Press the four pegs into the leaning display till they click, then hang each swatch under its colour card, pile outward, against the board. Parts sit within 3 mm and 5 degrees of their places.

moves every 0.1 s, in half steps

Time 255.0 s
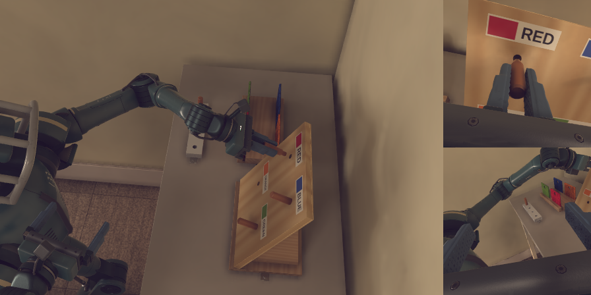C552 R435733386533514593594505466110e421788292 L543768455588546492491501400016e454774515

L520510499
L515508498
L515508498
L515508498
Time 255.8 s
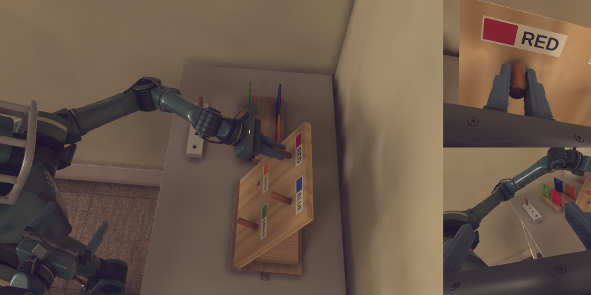C552 R434733387533514593594505466110e421788292 L548770455588546492491501400017e456776512

L525516499
hold
hold
hold
L506506500
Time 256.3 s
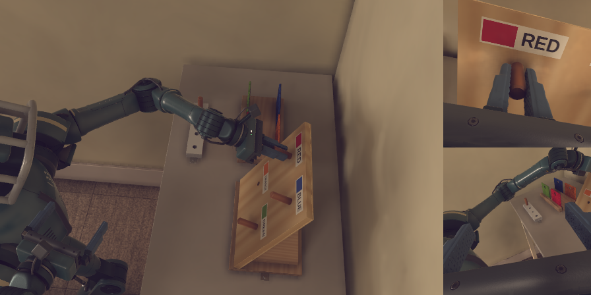C552 R434733386533514593594505466110e421788292 L549771454589545492491501400016e456776511

L497502500
L494500500
hold
hold
L497500500499500501510
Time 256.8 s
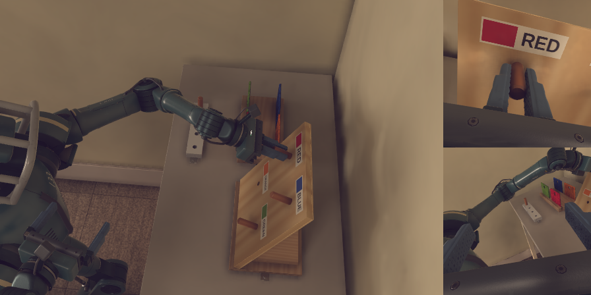C552 R435733386533514593594505466110e421788292 L549771454589545492491501400016e456776512

L499500499499500501507
L500500500
L497498500500500500510e497492503
L479488502
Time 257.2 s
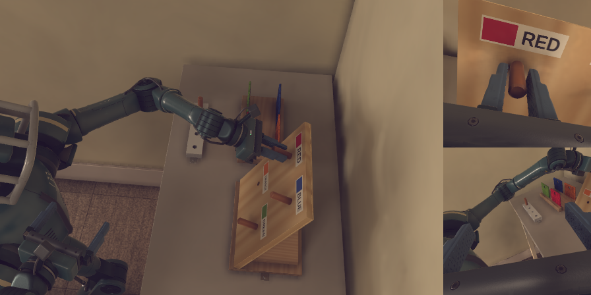C552 R435733386533514593594505466110e421788292 L549771454589546492491500400028e456775512

L455476505
L427468512500500503500
L409468519500500506500
L401488537502500510500
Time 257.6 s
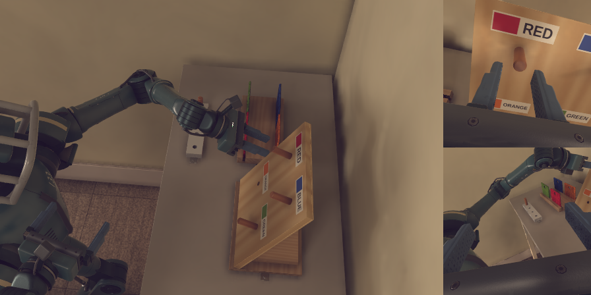C552 R435733386533514593594505466110e421788292 L537766456588546492491500400036e451773519

L403516552502500515500
L406530563501500520500
L408534565501500523500
L412538569502500524500
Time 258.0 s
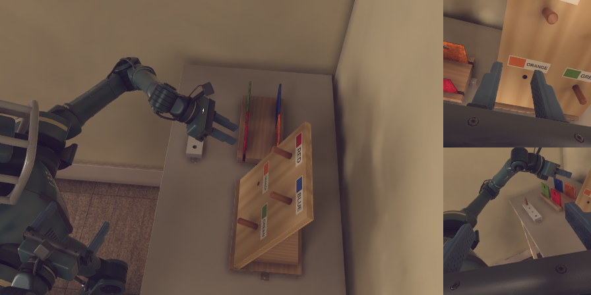C552 R435733386533514593594505466110e421788292 L514770469581558492491500400036e438774532

L420542576504500525500
L433548588503500530500
L446552594503500532500
L457554597503500535500
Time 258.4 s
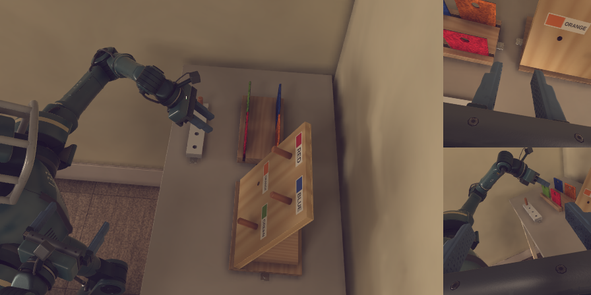C552 R435733386533514593594505466110e421788292 L499779487568573494491500400036e421775543

L465556601503500535500
L473558603502500537500
L479558603503500538500
L485556603504500537500
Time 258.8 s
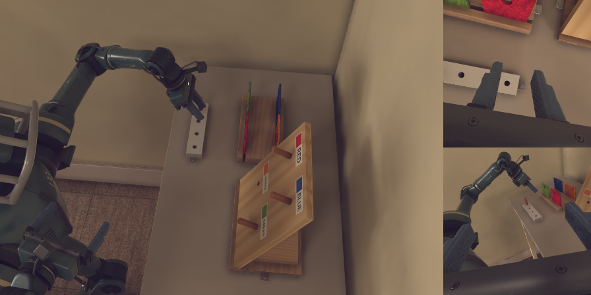C552 R435733386533514593594505466110e421788292 L493791509546589495490499400036e409775546

L489556604504498537500
L490556602504498537500
L494556601504500537500
L497552598504500534500
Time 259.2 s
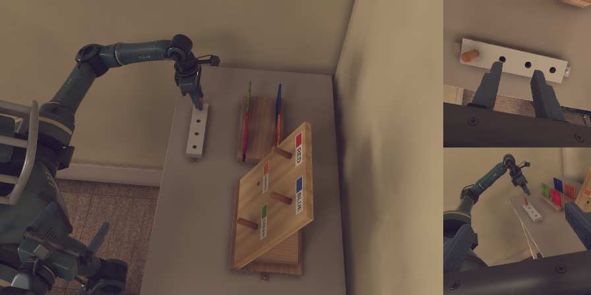C552 R435733386533514593594505466110e421788292 L491803531521598497491499400036e411776546

Re500498500 L498548591504500534500e538502488
L500538571504500525500
L504524549504500517500
L501512525
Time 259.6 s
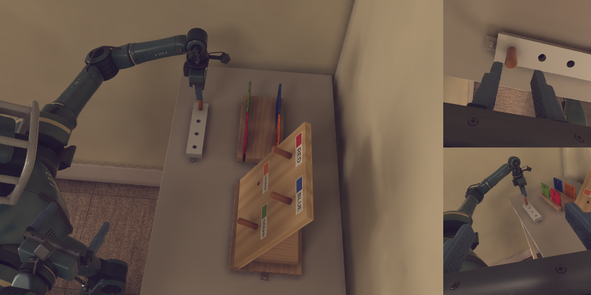C552 R435733386533514593594505466110e421788292 L491811547501600499491499400036e418777544

L500504508503500503500
hold
L501498499
L501502499
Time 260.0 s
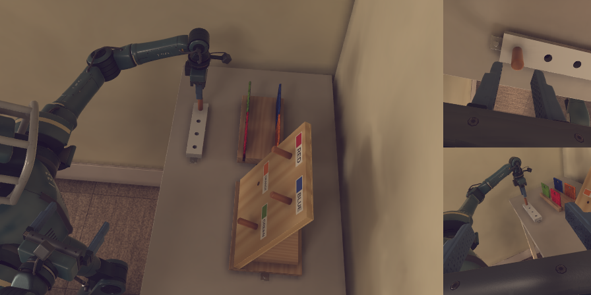C552 R435733386533514593594505466110e421788292 L491812548500600500491500400036e418777543

L501518499
L501536499
L501550501500498500500
L501556501500498500491
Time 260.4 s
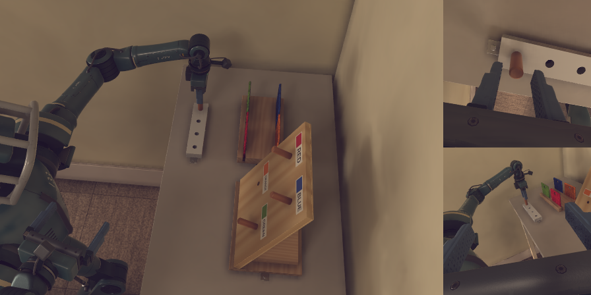C552 R435733386533514593594505466110e421788292 L491819548500600500491500400036e417778544

L500550500
L500536500
L500518500
hold
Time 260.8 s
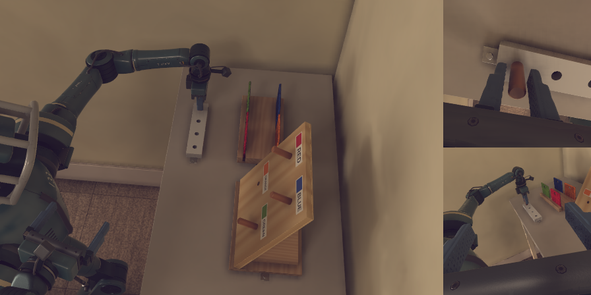C552 R435733386533514593594505466110e421788292 L491827548500600500491500400027e416780544

hold
L500500500500500500473
hold
hold
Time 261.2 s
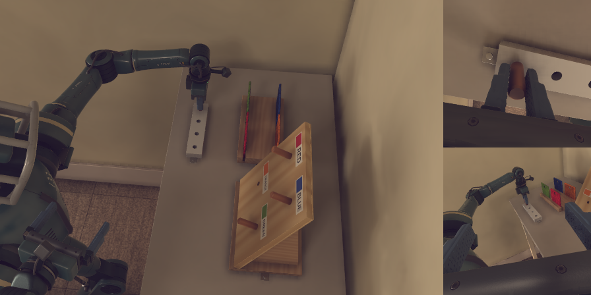C552 R435733386533514593594505466110e421788292 L491827548500600500491500400017e416780544

hold
hold
hold
L500476500
L503450494500500497500
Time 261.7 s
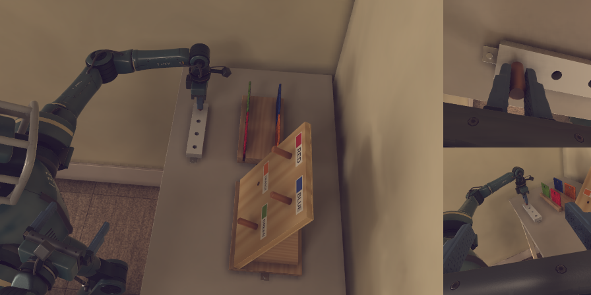C552 R435733386533514593594505466110e421788292 L491827548500600500491500400016e417779544

L510436471498500490500
L519438444498500482500
L528456420497500473500
L535476402497500468500
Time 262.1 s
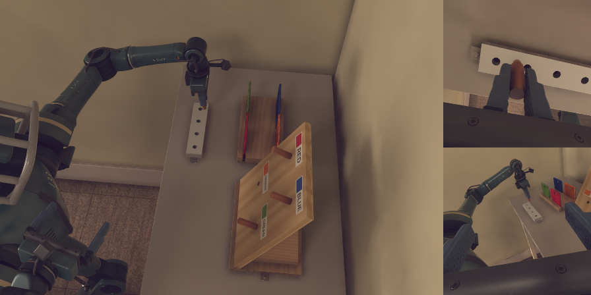C552 R435733386533514593594505466110e421788292 L495813537513599499491500400016e415778545

L538486394497500465500
L538486394496500463500
L538486394496502463500
L539484395496502463500
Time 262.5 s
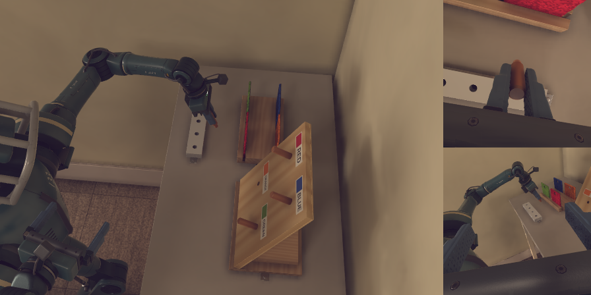C552 R435733386533514593594505466110e421788292 L502810517535594497492500400016e415778545

L538484394497500462500
L535484394497500462500
L535484394496500463500e536508484
L537482395496500463500e544510478
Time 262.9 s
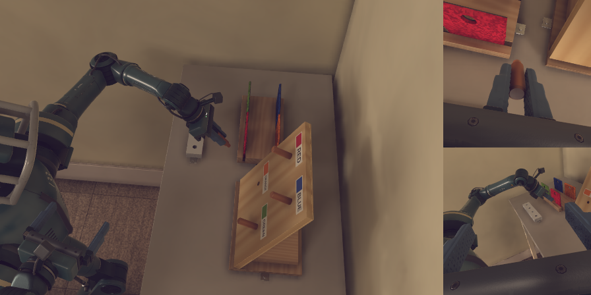C552 R435733386533514593594505466110e421788292 L511807491562578495491500400016e421780542

L538480394496500463500e553518472
L535482394497500465500e562524462
L533482400497500465500e562524459
L530482408497500468500
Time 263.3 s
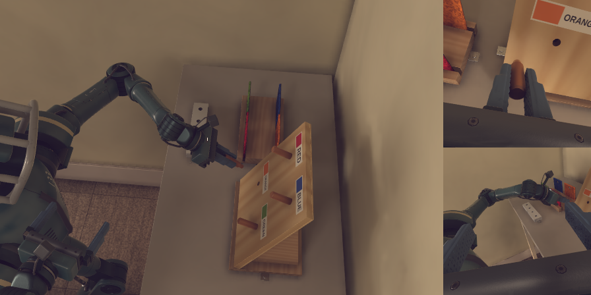C552 R435733386533514593594505466110e421788292 L517803471578562493491500400016e434785534

L524484427499500475500
L516490450498500482500
L509496476498500490500
hold
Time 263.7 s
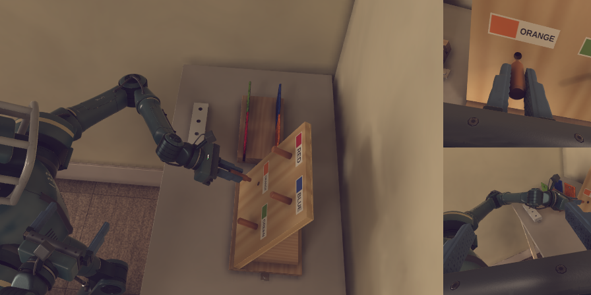C552 R435733386533514593594505466110e421788292 L522800457588547492491500400016e441789528

hold
L499500501
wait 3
L500502503
hold
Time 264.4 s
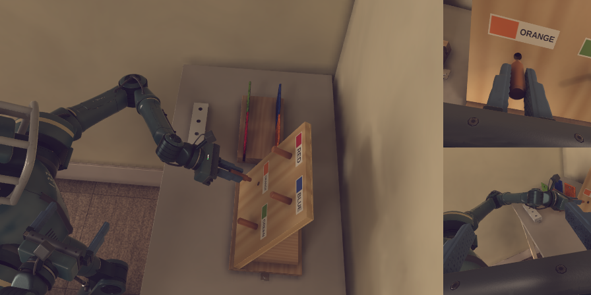C552 R435733386533514593594505466110e421788292 L522800457588547492491500400016e441789528

hold
hold
L511504497
L522510493
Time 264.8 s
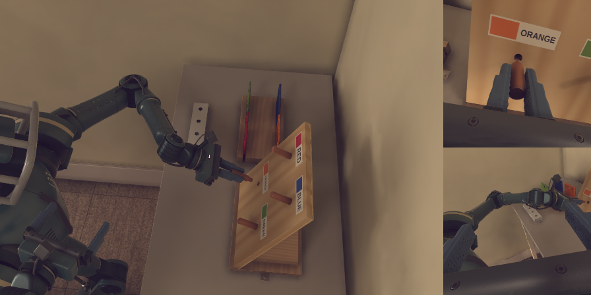C552 R435733386533514593594505466110e421788292 L523801457588547492491500400016e441789528

L524514495
L520512496
L515508498
L514508499
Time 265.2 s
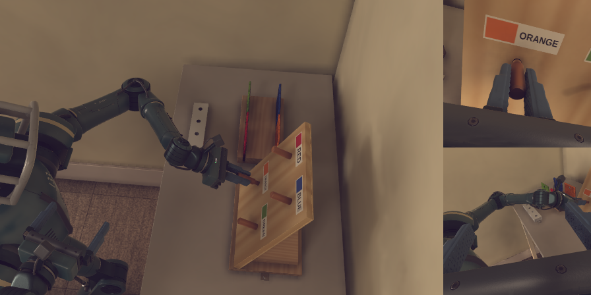C552 R435733386533514593594505466110e421788292 L527803456588547492491500400016e443790526

L515508498
L515508498
L518510498
L520512499
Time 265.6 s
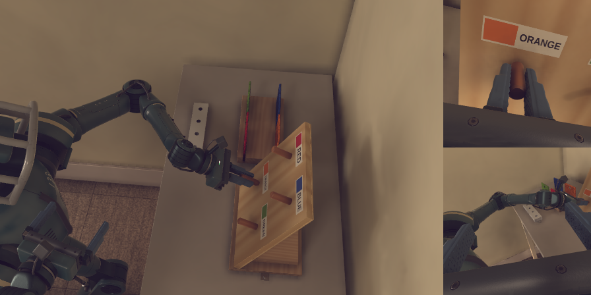C552 R435733387533514593594505466110e421788292 L529804456588547493492500400016e444791524

L521514498
L525516499
hold
hold
hold
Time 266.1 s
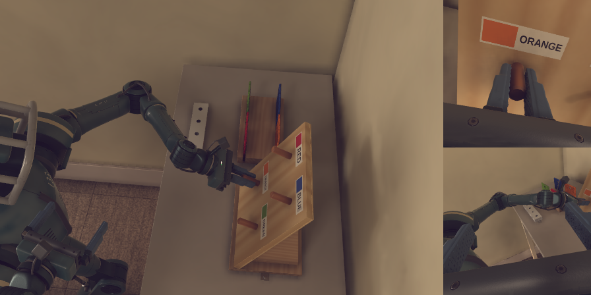C552 R434733386533514593594505466110e421788292 L531805456588547492491500400016e445791524

L506506500
L497500500
L494498500
hold
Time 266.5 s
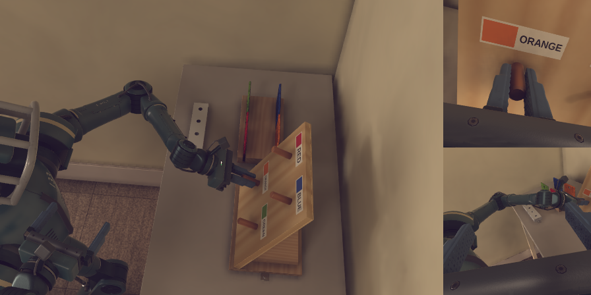C552 R435733386533514593594505466110e421788292 L531805456588547492491500400016e445791524

hold
L497498500501500501510
L499500499501500501507
hold
L497498500499500501520
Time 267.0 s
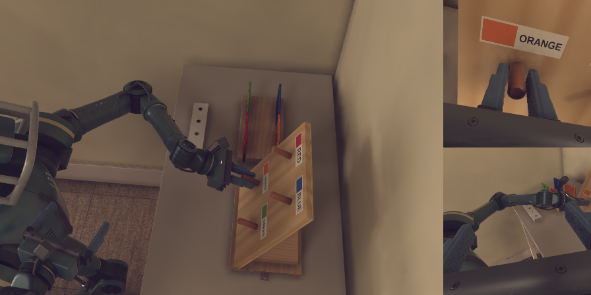C552 R435733386533514593594505466110e421788292 L531805456588547493491501400023e445791524

L482490502
L463478504500500500534
L441468508e477478528
L431466518500500500540
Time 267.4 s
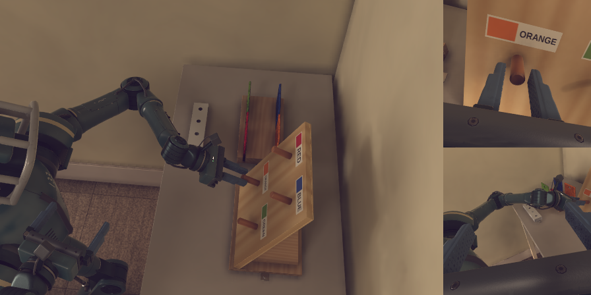C552 R435733386533514593594505466110e421788292 L523801457588547492491500400033e442789527

L448482550500500503540
L475500580500500506540
L493514597500500506540
L501520599500500506540
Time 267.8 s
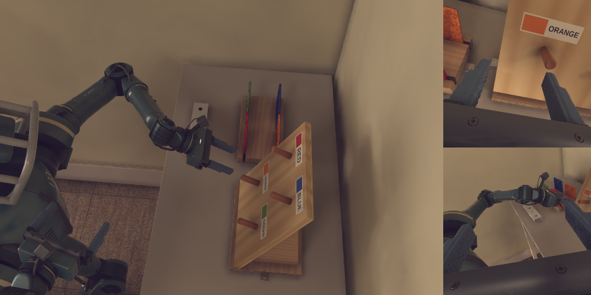C552 R435733386533514593594505466110e421788292 L516800472586550492491500400069e428785538

L507522599502500507540
L507524599502500507532
L504522599500500506500
L504522599500498506500
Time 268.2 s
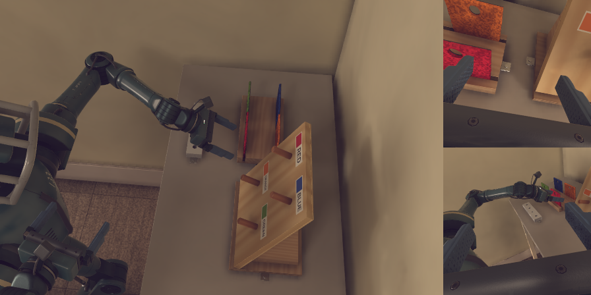C552 R435733386533514593594505466110e421788292 L517804490584553493491500400100e413781545

L505520592500498506500
L505518583500500506500
L504514566502500504500
L502510545
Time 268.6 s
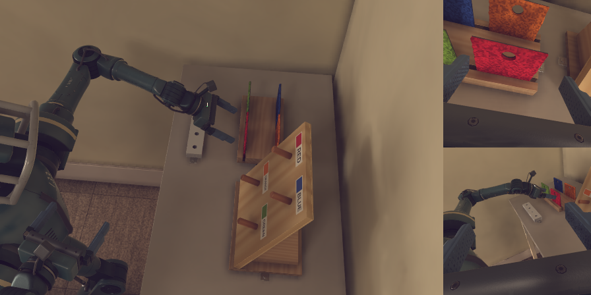C552 R435733386533514593594505466110e421788292 L518808511582557493491500400110e405778547

L501506523
hold
hold
hold
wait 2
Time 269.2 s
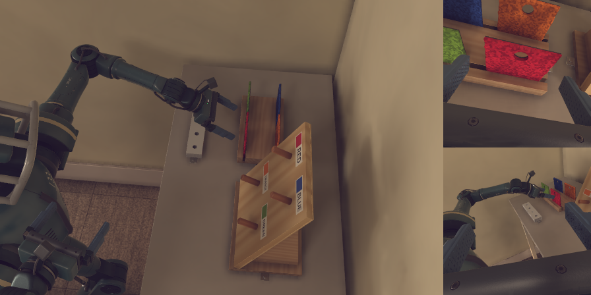C552 R435733386533514593594505466110e421788292 L518809514582557493492500400110e404778548

L500500497
hold
hold
hold
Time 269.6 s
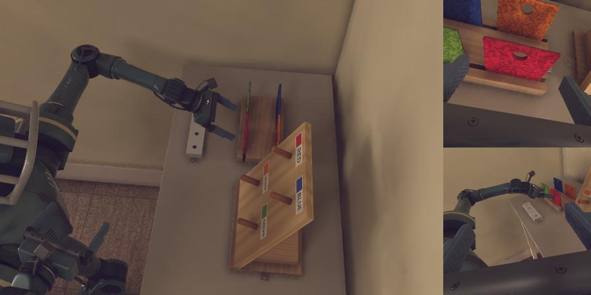C552 R435733386533514593594505466110e421788292 L518809513582557493492500400110e405778548

L511518497500500503500
L524534495
L529538494
L529530494
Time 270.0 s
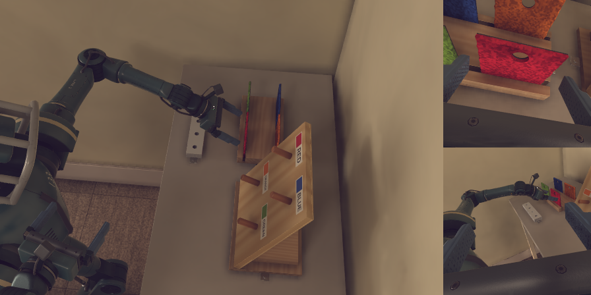C552 R435733386533514593594505466110e421788292 L523815512581558493492500400110e409780546

L528520496
L527514497
L517508499
L506502500500502500500
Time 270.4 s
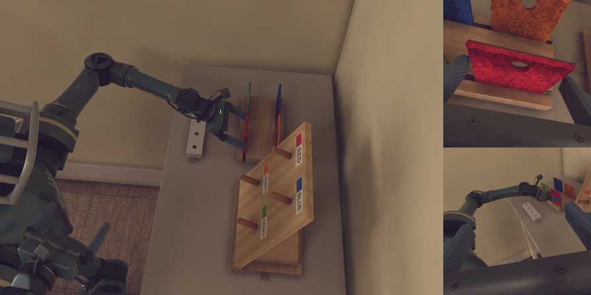C552 R435733386533514593594505466110e421788292 L528818512581558493492500400110e414783545

hold
L499498501500500500490
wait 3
L500500500500500500496
hold
hold
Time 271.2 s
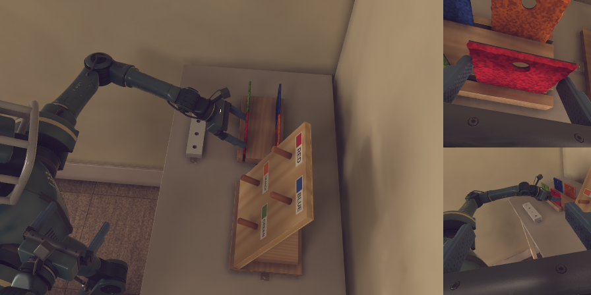C552 R435733386533514593594505466110e421788292 L528818512581558493491500400103e414783545

L499476499
L500450494499500501500e504482501
L502428480500500506500e518484495
L504418460502500510500
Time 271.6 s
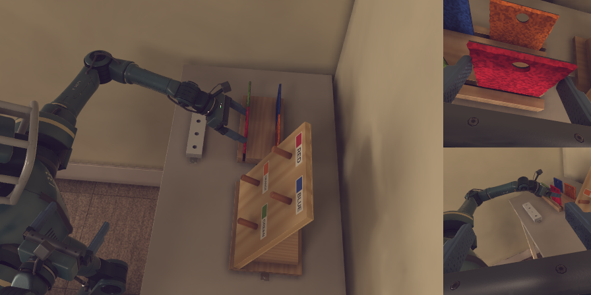C552 R435733386533514593594505466110e421788292 L527811511580559493491500400103e415781545

L504424433502500515500
L505432418501500520500
L506438411501500523500
L506440411501500523500
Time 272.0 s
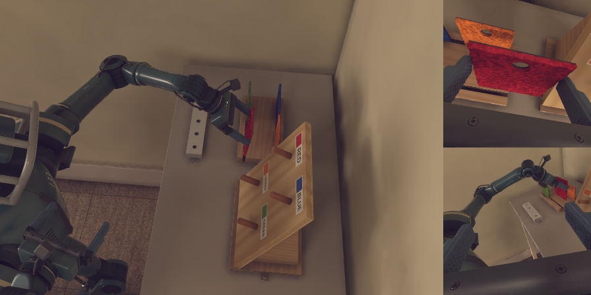C552 R435733386533514593594505466110e421788292 L529794494571570493491500400103e431779537

L505440412502500521500
L505438412502500521500
L505438412501500523500
L505438412501500523500
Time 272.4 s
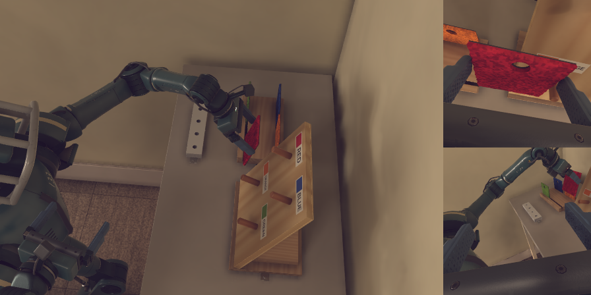C552 R435733386533514593594505466110e421788292 L530780475559581495491500400103e448771522

L505442415502500521500
L504446422502500518500
L502456439501500514500
L502470459500500508500
